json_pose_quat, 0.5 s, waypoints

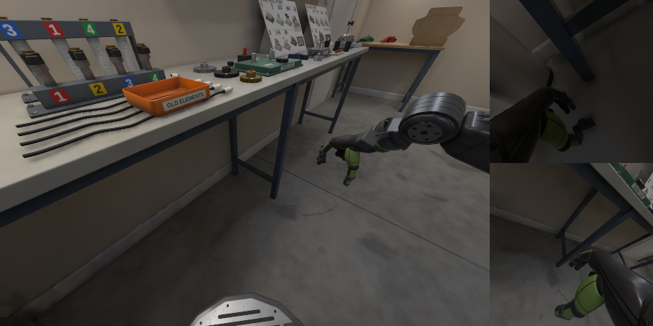R 417 -295 679, -1 0 -100, 96 26 -1, 79, tips 15 0 125, 23 94 126, 6 94 125, -10 40 66, -21 39 60. L 68 471 61, 1 4 -100, 90 -44 0, 44, tips 15 -18 125, 24 -76 125, 6 -77 125, -10 -40 66, -21 -40 59. Base. Head -6 40. Camera 103 -9 991, 76 -8 -64, -10 -99 0
{"right": {"position": [0.417, -0.295, 0.679], "rotation": [0.002, -0.606, -0.795, 0.002], "gripper": 0.079, "thumb": [0.015, 0.000, 0.125], "index": [0.023, 0.094, 0.126], "middle": [0.006, 0.094, 0.125], "ring": [-0.010, 0.040, 0.066], "little": [-0.021, 0.039, 0.060]}, "left": {"position": [0.068, 0.471, 0.061], "rotation": [0.013, -0.848, -0.530, -0.017], "gripper": 0.044, "thumb": [0.015, -0.018, 0.125], "index": [0.024, -0.076, 0.125], "middle": [0.006, -0.077, 0.125], "ring": [-0.010, -0.040, 0.066], "little": [-0.021, -0.040, 0.059]}, "base": [0.000, 0.000, 0.000], "head": [-0.104, 0.700]}

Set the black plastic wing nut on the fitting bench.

{"right": {"rotation": [0.002, -0.606, -0.795, 0.003], "little": [-0.021, 0.039, 0.059]}, "left": {"position": [0.067, 0.472, 0.056], "rotation": [0.016, -0.843, -0.538, -0.018], "index": [0.024, -0.076, 0.126], "middle": [0.006, -0.076, 0.125], "ring": [-0.010, -0.041, 0.066]}}
